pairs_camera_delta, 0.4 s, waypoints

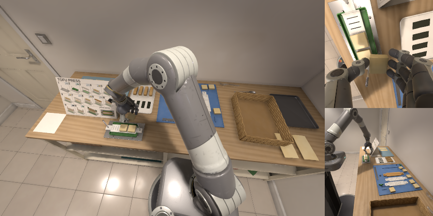R -222 50 854, 2 52 85, 36 -80 48, 46, tips 0 -36 176, 30 32 178, 0 33 178, -30 33 178. Base. Head 10 55. Camera 873, 0 -57 -82

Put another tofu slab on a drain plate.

position x=-126 y=+23 z=-33 rotation rx=+0.6 ry=-9.1 rz=-12.8 grip=-3 thumb thumb_x=+0 thumb_y=+2 thumb_z=+0 index index_x=+0 index_y=+0 index_z=+0 middle middle_x=+0 middle_y=-2 middle_z=-1 ring ring_x=+0 ring_y=-2 ring_z=+0 | base forward=+0 left=+0 turn_left=+0.0
